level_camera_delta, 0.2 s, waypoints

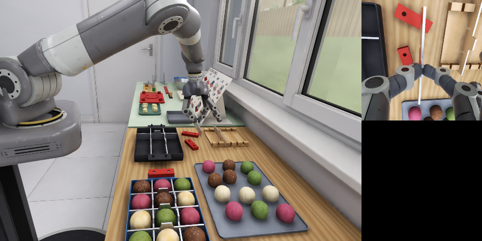R 90 340 896, 12 99 2, 98 -12 15, 0, tips 0 -11 175, 30 97 176, 0 10 177, -30 95 176. Base. Camera 462, 2 37 93, 100 -5 0

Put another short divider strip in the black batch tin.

R495500499500495500501t500527484i500500500m500459473r500500500 B500500500
